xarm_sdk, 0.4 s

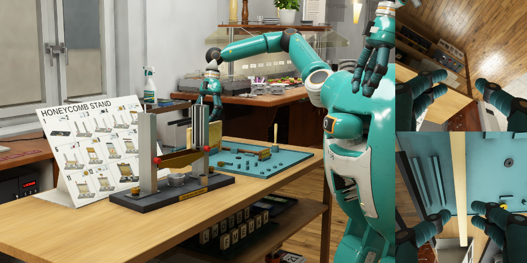R 298 -600 159, 21 13 -97, -50 86 1, 27, tips 0 -23 146, 12 22 147, -12 22 147. L 376 324 365, 26 -10 -96, 44 90 3, 38, tips 0 28 146, 12 -27 146, -12 -27 147. Base. Camera 1136 1139 480, -41 -89 -19, -91 42 0
right.set_servo_cartesian([298.3, -599.9, 158.9, 179.5, 14.0, -150.0])
right.set_gripper_position(184)
right.move_thumb(0.0, -22.8, 145.8)
right.move_index(11.5, 21.7, 146.6)
right.move_middle(-11.5, 21.6, 147.1)
left.set_servo_cartesian([376.3, 324.0, 364.7, 178.3, 15.8, 153.4])
left.set_gripper_position(256)
left.move_thumb(0.0, 28.3, 145.7)
left.move_index(11.5, -26.8, 146.5)
left.move_middle(-11.5, -26.6, 146.7)
base.move(0.0, 0.0, 0.0)

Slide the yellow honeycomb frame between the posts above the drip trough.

right.set_servo_cartesian([305.2, -595.9, 126.8, 179.6, 14.0, -150.0])
right.set_gripper_position(185)
right.move_index(11.5, 21.8, 146.6)
right.move_middle(-11.5, 21.1, 147.0)
left.set_servo_cartesian([376.3, 323.9, 364.7, 178.3, 15.8, 153.4])
left.move_thumb(0.0, 28.4, 145.7)
left.move_index(11.5, -26.9, 146.4)
left.move_middle(-11.5, -26.6, 146.9)
